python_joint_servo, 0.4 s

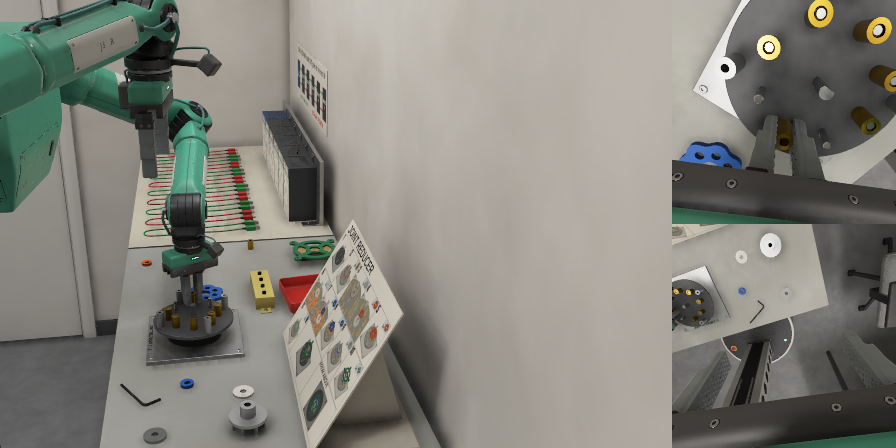R joints 125 65 -100 128 114 -98 63, 410 -289 509, 0 0 -100, 0 -100 0, 110. L joints 58 35 -100 115 -127 77 31, 396 106 69, 0 0 -100, -83 -56 0, 14. Torso joints 817. Base. Camera 609 -1414 843, 6 93 -37, 100 -6 1
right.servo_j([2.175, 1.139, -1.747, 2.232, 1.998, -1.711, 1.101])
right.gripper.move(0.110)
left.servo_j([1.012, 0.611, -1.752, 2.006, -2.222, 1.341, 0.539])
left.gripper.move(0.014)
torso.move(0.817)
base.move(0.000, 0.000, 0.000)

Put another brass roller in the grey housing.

left.servo_j([1.001, 0.608, -1.756, 1.990, -2.233, 1.329, 0.534])
left.gripper.move(0.000)
